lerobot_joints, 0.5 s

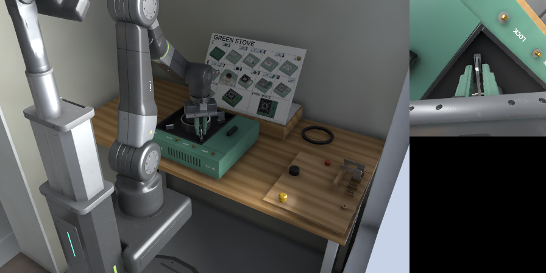R joints -7 17 114 0 49 143, 382 -26 102, 0 0 -100, -69 72 0, 14. Torso joints 374. Base. Camera -581 -654 829, 71 45 -55, 53 -85 -1
{"j1.pos": -6.8, "j2.pos": 16.9, "j3.pos": 114.2, "j4.pos": 0.3, "j5.pos": 48.7, "j6.pos": 142.6, "grip.pos": 13, "t1.pos": 373.8, "forward.pos": 0.0, "left.pos": 0.0, "turn_left.pos": 0.0}

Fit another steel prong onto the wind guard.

{"j1.pos": -6.0, "j2.pos": 13.5, "j3.pos": 112.0, "j4.pos": 0.3, "j5.pos": 54.4, "j6.pos": 141.6, "grip.pos": 14, "t1.pos": 373.9, "forward.pos": 0.0, "left.pos": 0.0, "turn_left.pos": 0.0}
